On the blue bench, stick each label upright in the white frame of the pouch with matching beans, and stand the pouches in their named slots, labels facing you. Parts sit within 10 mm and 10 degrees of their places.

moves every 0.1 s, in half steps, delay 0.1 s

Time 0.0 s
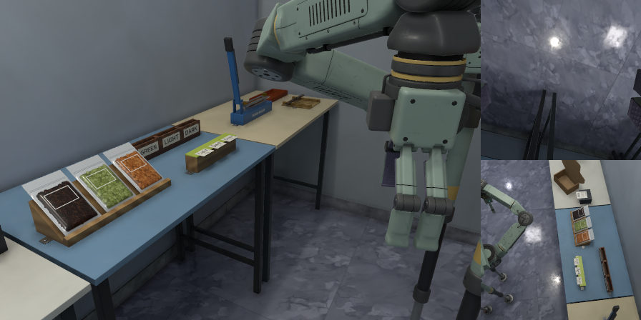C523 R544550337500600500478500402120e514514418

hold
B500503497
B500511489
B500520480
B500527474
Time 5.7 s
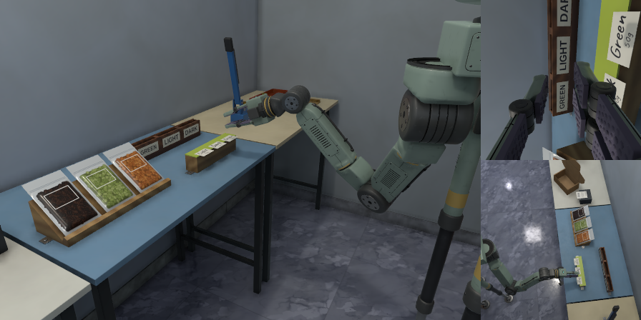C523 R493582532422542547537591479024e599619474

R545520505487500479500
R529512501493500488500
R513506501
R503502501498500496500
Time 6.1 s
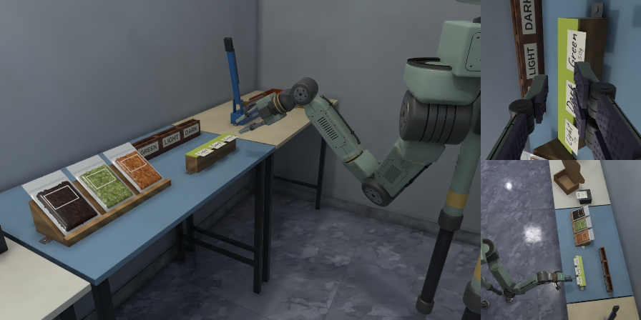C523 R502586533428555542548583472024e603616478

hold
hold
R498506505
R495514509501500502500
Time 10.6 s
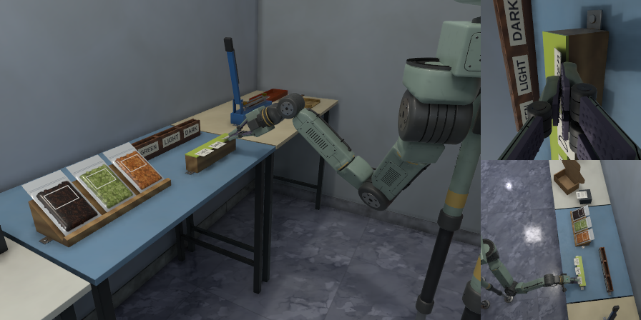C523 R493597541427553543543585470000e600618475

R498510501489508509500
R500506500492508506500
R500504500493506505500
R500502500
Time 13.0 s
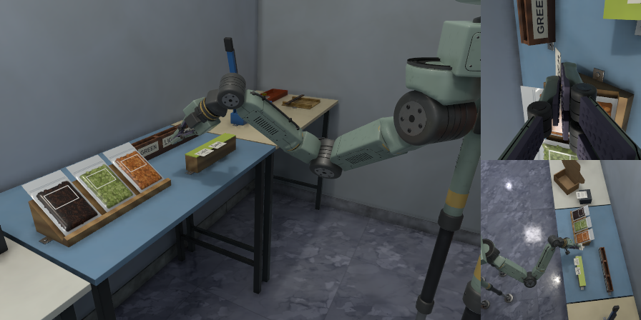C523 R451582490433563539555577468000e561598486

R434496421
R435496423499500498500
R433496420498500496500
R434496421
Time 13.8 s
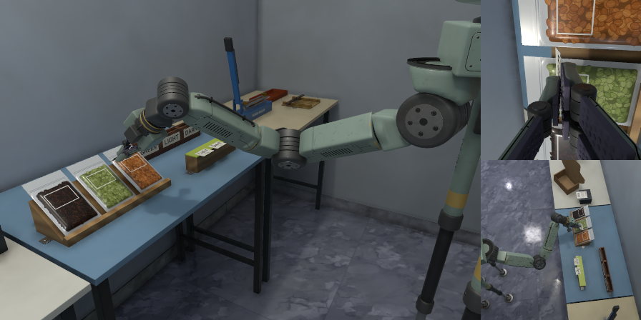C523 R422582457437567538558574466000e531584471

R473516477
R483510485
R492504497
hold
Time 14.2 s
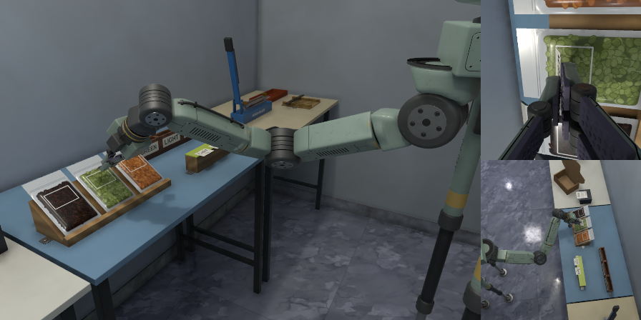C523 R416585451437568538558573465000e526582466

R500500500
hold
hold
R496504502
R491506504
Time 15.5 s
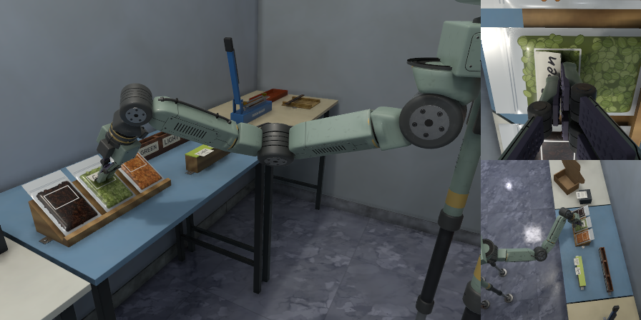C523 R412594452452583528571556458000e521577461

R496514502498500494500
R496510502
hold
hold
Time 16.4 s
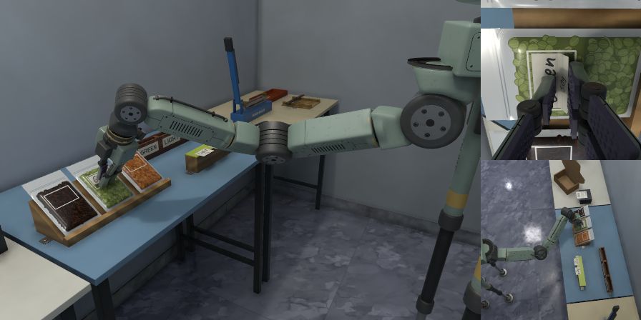C523 R412595453454585527573553457021e520576460

R502510499494500492500
R506512498493500488500
R504512500495500489500
R503512501497500493500
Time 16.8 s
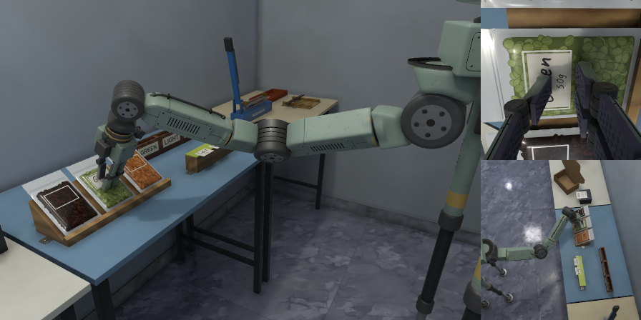C523 R412595452459588524576547455027e519574459

hold
hold
hold
R501510502
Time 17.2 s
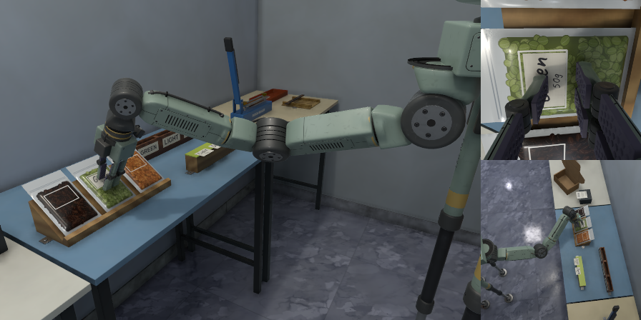C523 R413595452460589523577546455027e519573459

R503506501499500498496
R506498500
R513488499
R529474501500500500500
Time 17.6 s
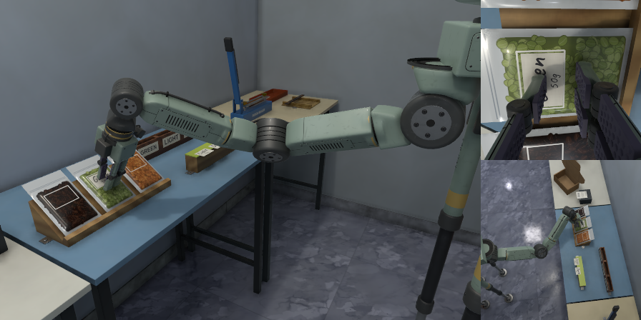C523 R414595452461589523577545455025e519574460

R543466508502500504500
R555474527505500507500
R564486543507500510500e554538555
R572496556508500514500
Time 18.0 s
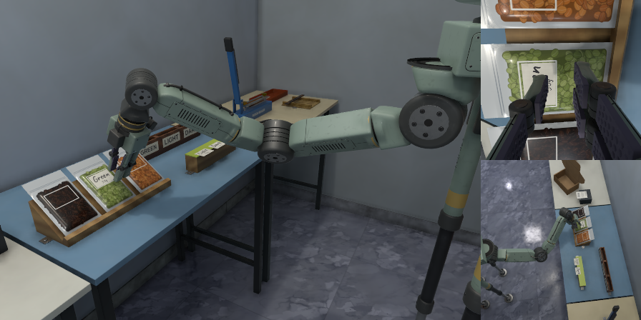C523 R422589454458588524576548456024e524577465

R574500566511500517500
R575504568511500517500
R577504569510500518500
R578502571510502518500
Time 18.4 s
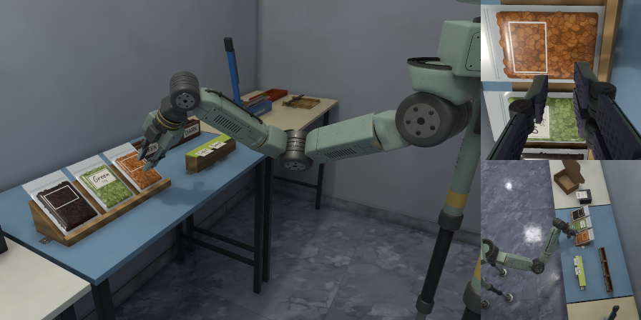C523 R440589469446578531568562461024e546593479

R575504570511502515500
R578504571511500517500
R577502569511500517500e602552509
R575502568510500518500
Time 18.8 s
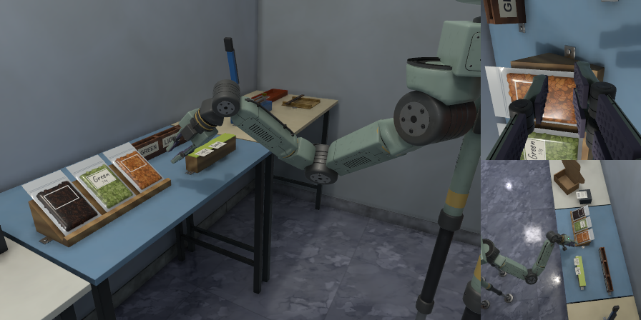C523 R455590483437569536560572465024e562603482

R574504566509500516500
R567506561508500514500
R559508551507500510500
R548514541505502507500
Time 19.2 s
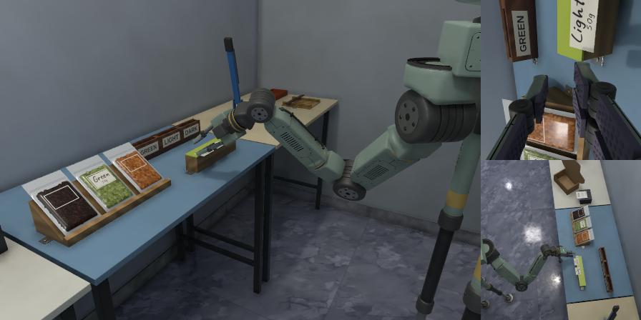C523 R471590497429558540550581471024e582614479

R535518531503502503500
R524516520
R514512512500500500500
R507506506
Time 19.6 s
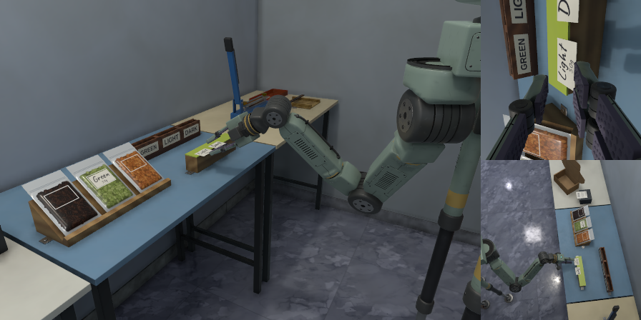C523 R479593504428555542547584473024e591620473

hold
hold
R496502502
R494508502501500502500
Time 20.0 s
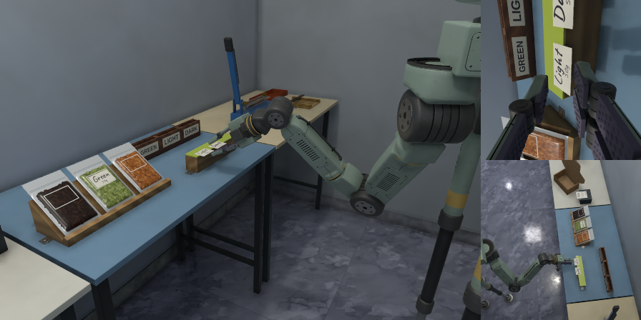C523 R480594505428554542547584473024e592620472

R490514507502500506500
R486520508504500505500
R482520510504500505500e504506490
R482518510
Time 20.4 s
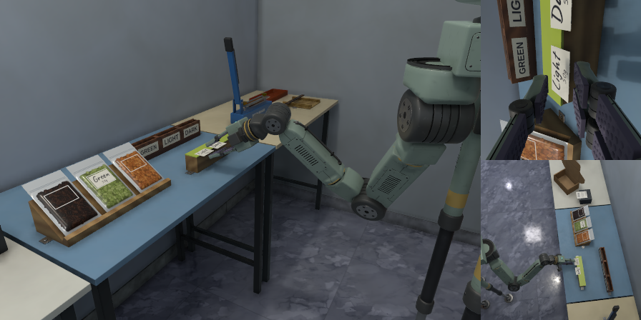C523 R477598506426551543544586475024e593622469

R487512510
R487508505
R493506503
R498502501
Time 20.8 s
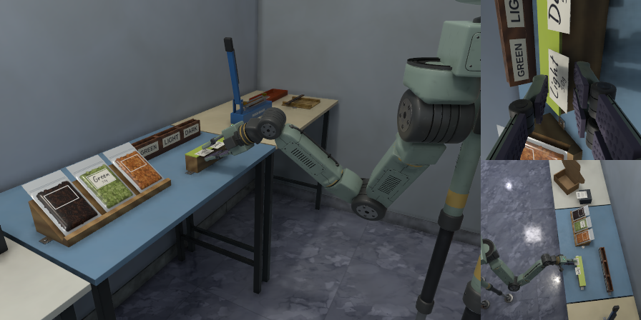C523 R474600508425550544544586475024e592622469

hold
R500498500500500500476
R500500500
hold
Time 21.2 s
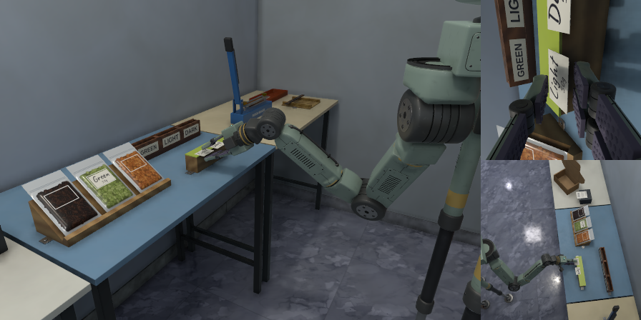C523 R474600508425550544544586475019e592622469

hold
hold
hold
hold
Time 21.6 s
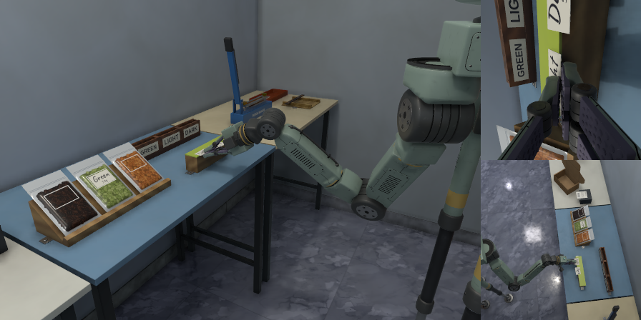C523 R474600508425550544544586475000e592622469

hold
hold
R500500500500500500500
hold
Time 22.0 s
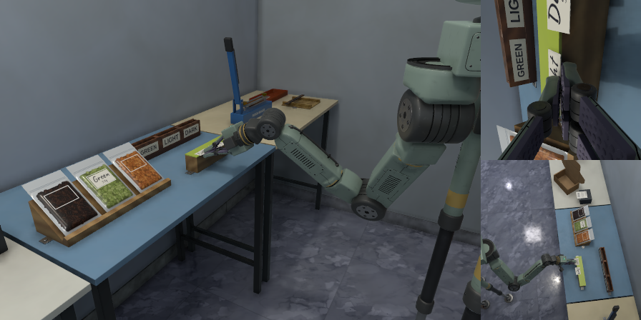C523 R474600508425550544544586475000e592622469

R500498500498502501500
R500498500494504502500
R500494500487508505500
R500490500482512510500
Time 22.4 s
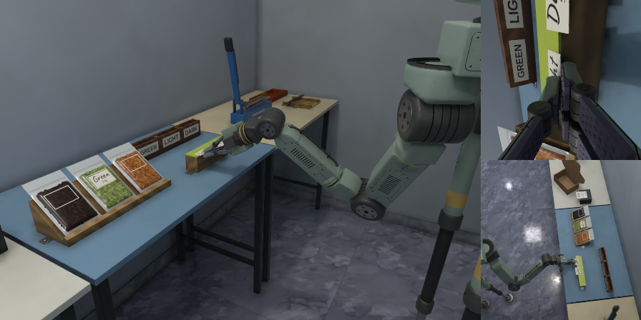C523 R474600508426551543543586472000e592622469

R500488500484512509500
R500494500487508505500
hold
R500500500498502501500
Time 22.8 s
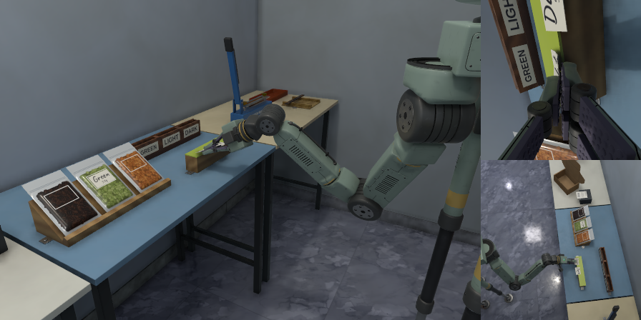C523 R474598508426552543536584459000e590622469

hold
hold
R497490497503498497500
R491476495506494493500
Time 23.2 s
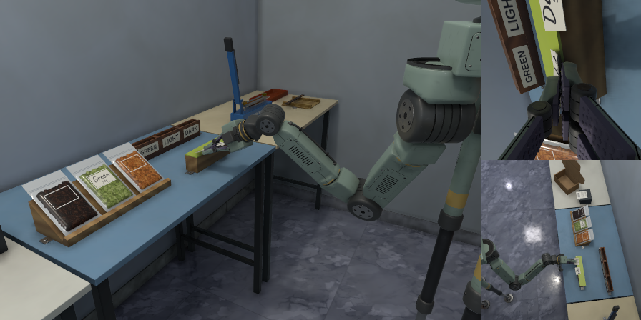C523 R474598508426552543536584459000e589622469

R485456489508492488500
R474444480508488483500
R458448468507490482500
R445460456505492485500
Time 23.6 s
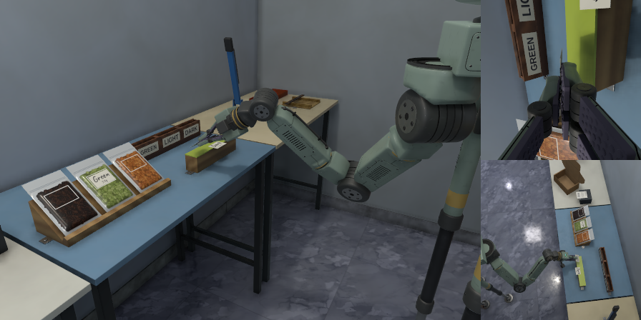C523 R468587504430558541548581468000e580610483

R429472445500496489500
R419482437496498491500
R417490433497500493500
R417490433497500493500e414450493
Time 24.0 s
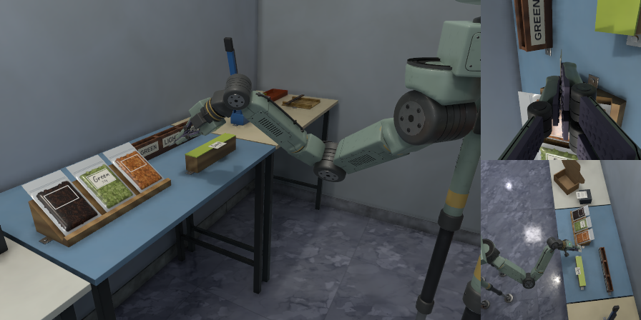C523 R451583491434564539555577468000e561598486

R420494438495500493500e419452489
R425498445496498495500
R436508456497498497500
R447514468499500498500
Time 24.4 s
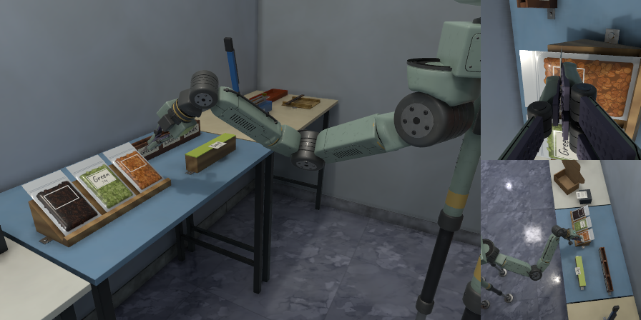C523 R437582479437568537559573466000e548590483

R464514481
R478512490
R490506498
R497502499
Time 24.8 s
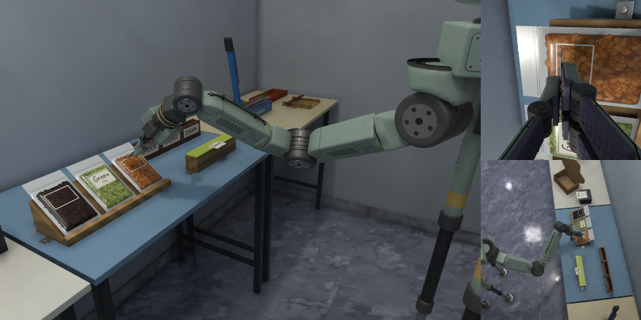C523 R429585475437568537559573465000e541588480

hold
hold
R497504503
R492506506
R484512509497500499500
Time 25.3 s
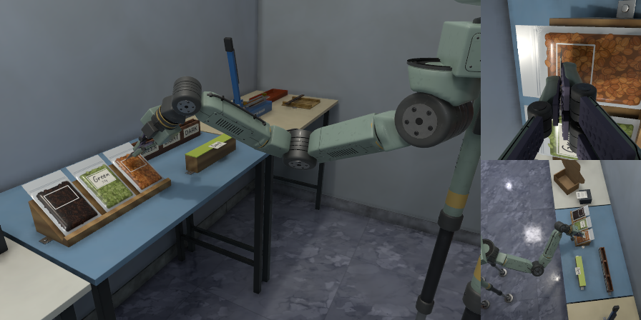C523 R429585476437568537559573466000e541588479

R481516510497500497500
R488520507494500492500
R498522501491500484500
R502528499486500478500
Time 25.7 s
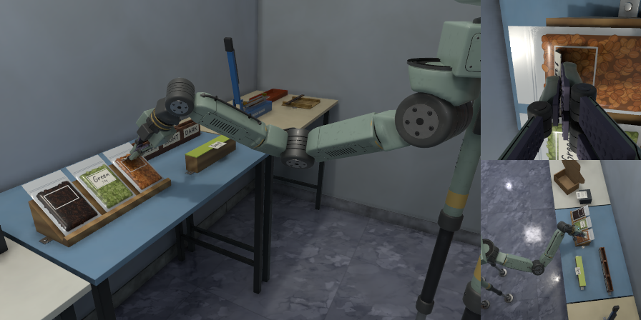C523 R426589477441573535562569463000e540587478

R502526499485500476500
R500522500490498482500
R496518502493498490500
R495514504
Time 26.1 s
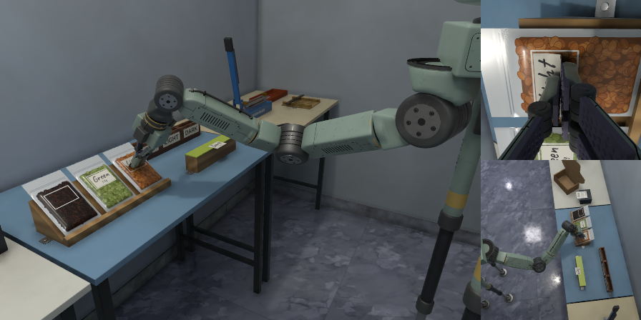C523 R426594477452583528572555458000e535583477

R496510502
R496508502
hold
hold
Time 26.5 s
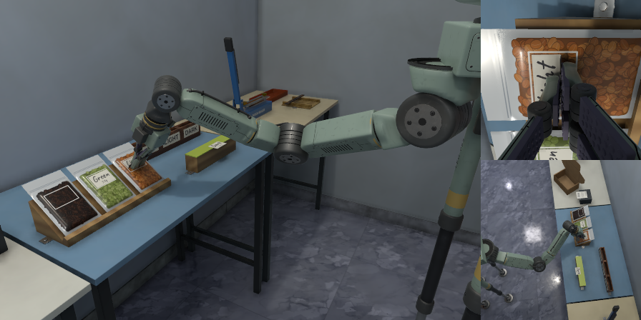C523 R426595477453584527573554458000e534582476

R496508502500500500510
hold
R498508501497500499527
R498510501497500497500
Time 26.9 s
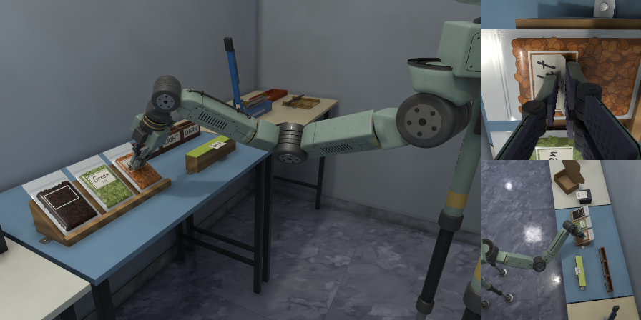C523 R426595477454584527573554457015e534582476

R500510500495500493500
R502510499493500490500
R506512498493500490500
R506512498494500492500
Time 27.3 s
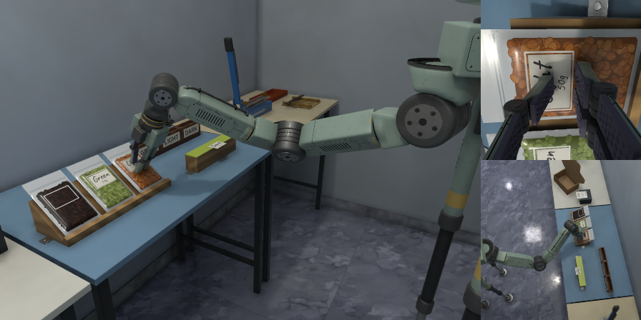C523 R426595477458587524575549456026e533581476

R502512499497500493500
hold
hold
R500510500
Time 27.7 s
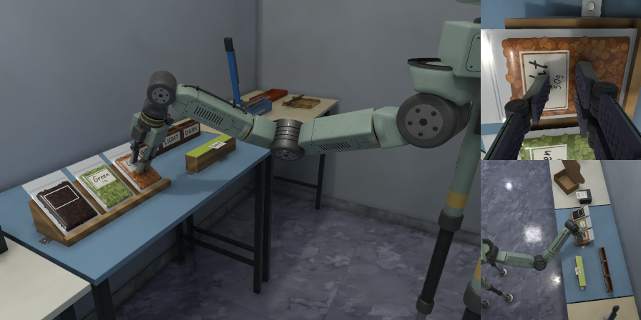C523 R427595477460589523577546455027e532580475

R504506498499500498496
R507498497
R516486497
R531472502500500500500
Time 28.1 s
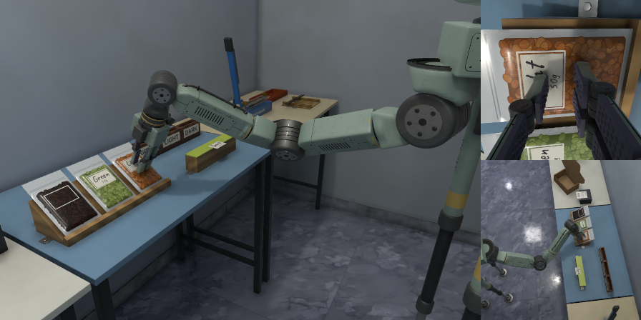C523 R429594476461589523577545455024e533580476

R545466509502500504500
R559476527504500509500e552524536
R568488543508500514500
R574496558510500518500
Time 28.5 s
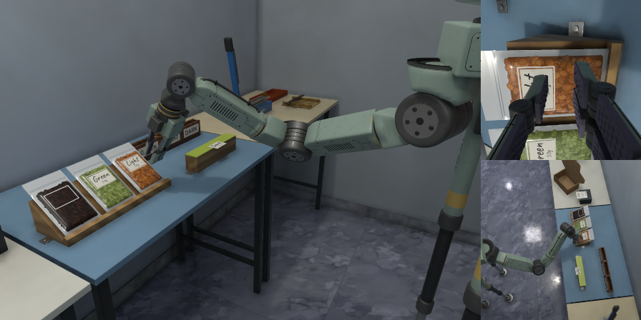C523 R439589480456586525575550456024e539583480

R577502565512500519500
R581504568512500519500
R583504569513500521500
R581504568511502521500
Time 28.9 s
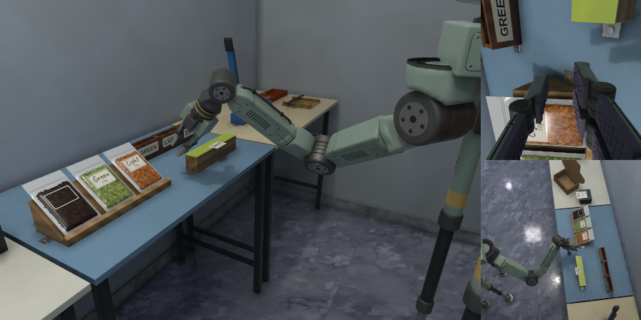C523 R459589496442575533565567463024e565599487

R578504567510502519500
R577504565512500519500e595554479
R577504565512500519500
R571506559509500516500
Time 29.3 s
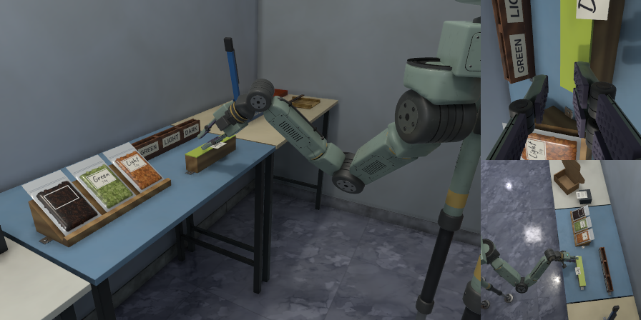C523 R474590509433563539555577468024e581609484

R564510553508500514500
R552514541506500508500
R539518531
R526516520501502502500
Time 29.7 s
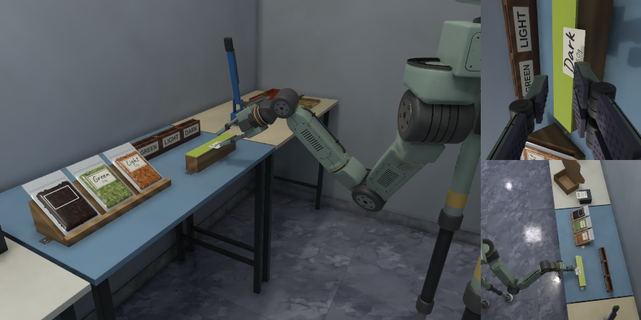C523 R488593520428555542548583472024e596619474

R515512509
R506506504
hold
hold
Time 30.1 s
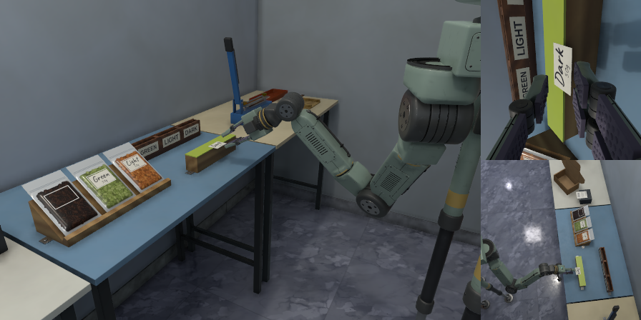C523 R490594521427554542547584472024e597621471

hold
R498504501
R494508502503500501500
R489516505503498503500
R484520509504500505500
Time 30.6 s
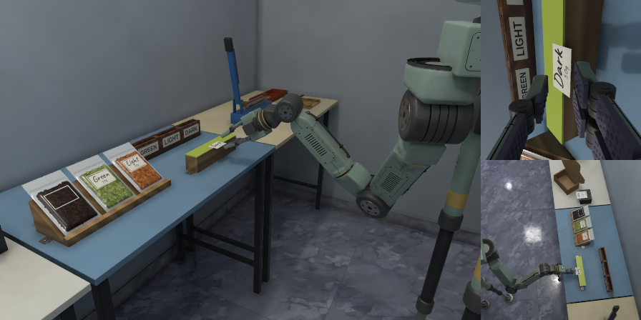C523 R488596522427553542546585473024e597622470

R483520511504500505500
R482518510502500504500
R484514509
R487508505
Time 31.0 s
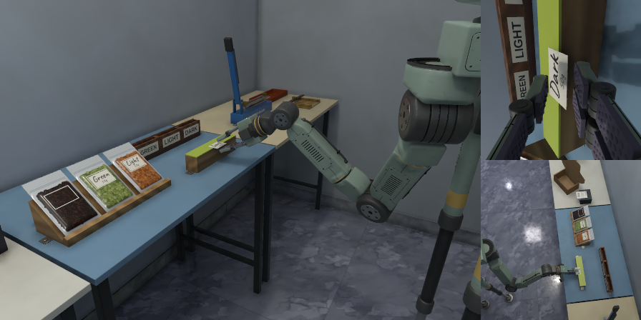C523 R485600524425551543544586475024e596623468

R495504504
hold
R500500500
R499500498500500500476
hold
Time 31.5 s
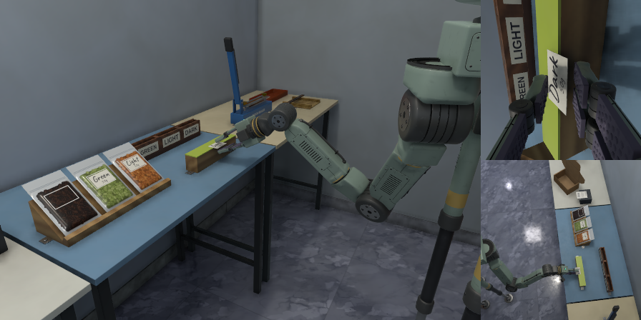C523 R484600524426551543544586475024e596623468

hold
hold
hold
hold
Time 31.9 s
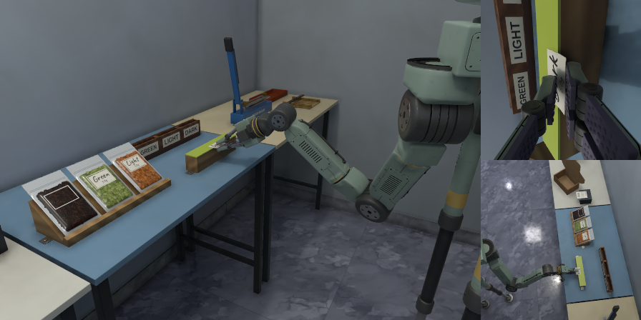C523 R484600524425551544544586475001e596623468

hold
hold
hold
hold
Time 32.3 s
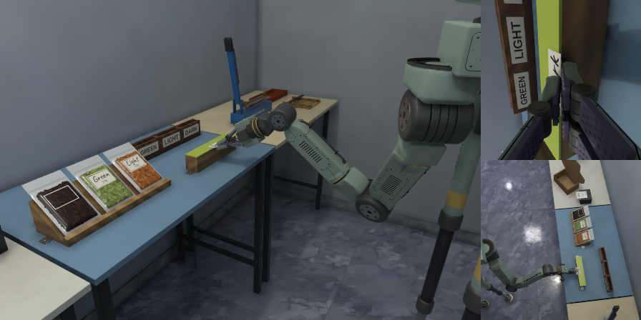C523 R484600524425550544544586475000e596623468

hold
R500500500498502501500
R500498500494504502500
R500494500489508505500
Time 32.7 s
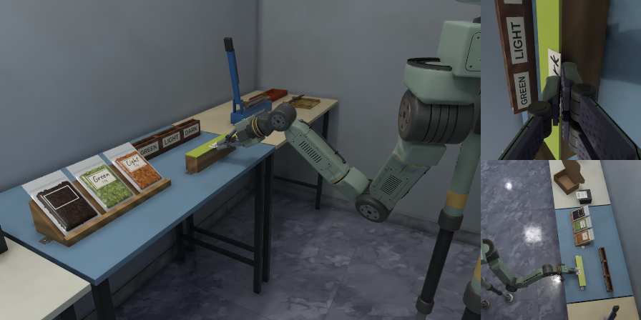C523 R484600524425550544543586474000e596623468

R500492500483512507500
R503492501483510507500
R500494500487508505500
hold
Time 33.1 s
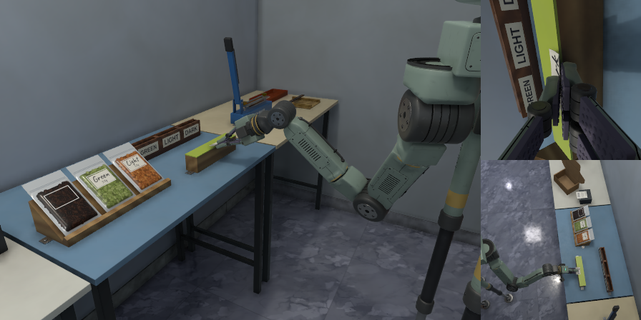C523 R484599524426552543538585463000e594623469

R500498500
hold
hold
R497492497501498497500
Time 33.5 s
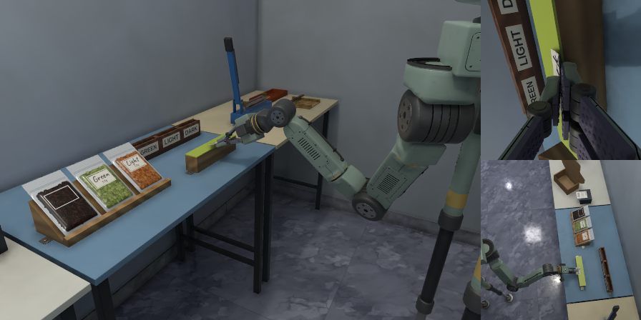C523 R484598524426552543536584460000e594622469

R493478494504496494500
R488460488506492489500e493464551
R482450479509488485500e485450563
R473450466509490485500e472450557
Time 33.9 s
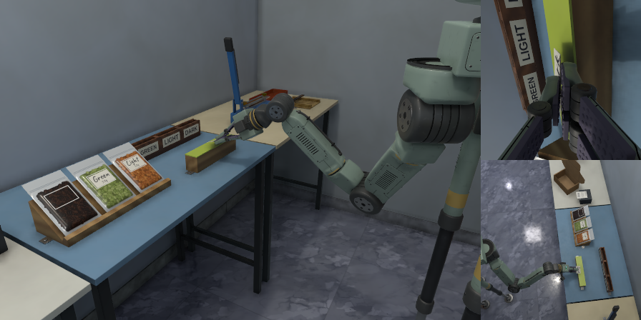C523 R482592522428555542543583464000e592615479

R463460453505492487500e460456545
R450474439502494490500e452464529
R440488430500498496500e445474513
R435496423499500498500
